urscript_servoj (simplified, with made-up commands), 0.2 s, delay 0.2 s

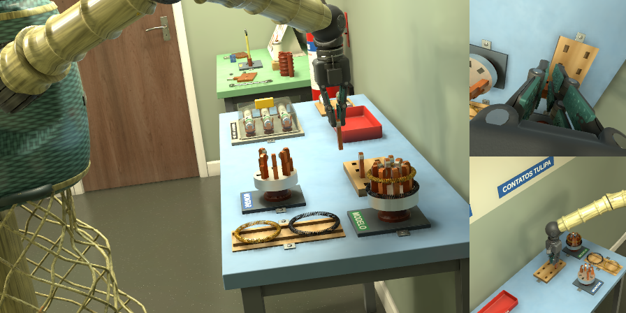R joints 121 39 45 93 -65 -66 -43, 812 -271 1041, 1 1 -100, 99 -13 1, 9. Torso joints 704. Base. Camera 372 -1821 1493, 11 95 -31, 98 -16 -13
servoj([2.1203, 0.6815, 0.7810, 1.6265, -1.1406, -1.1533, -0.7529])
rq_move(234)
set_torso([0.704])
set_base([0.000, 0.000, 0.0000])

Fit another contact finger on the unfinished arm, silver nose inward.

servoj([2.2777, 0.8261, 0.7161, 1.9441, -1.2149, -1.1520, -0.5988])
rq_move(255)
set_base([0.000, 0.000, 0.0003])
